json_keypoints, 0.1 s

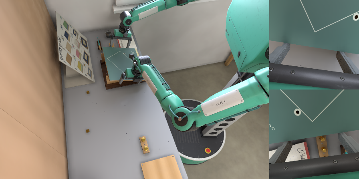R 654 -346 84, 23 22 -95, 93 24 28, 110. L 579 -54 84, 30 -7 -95, -93 -24 -27, 110. Base. Camera 588 581 1019, -3 -53 -85, -100 0 4
{"right": {"points": [627.2, -371.4, 198.4, 594.0, -361.3, 66.4, 714.9, -329.7, 102.5]}, "left": {"points": [543.2, -45.7, 198.7, 518.2, -69.3, 66.6, 639.2, -37.7, 102.0]}, "base": [0.0, 0.0, 0.000]}

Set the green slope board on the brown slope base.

{"right": {"points": [629.9, -363.1, 194.3, 591.9, -350.9, 63.8, 713.4, -318.0, 96.3]}, "left": {"points": [547.3, -50.7, 198.9, 519.8, -80.0, 68.5, 641.2, -46.0, 100.0]}, "base": [0.1, 0.0, 0.000]}
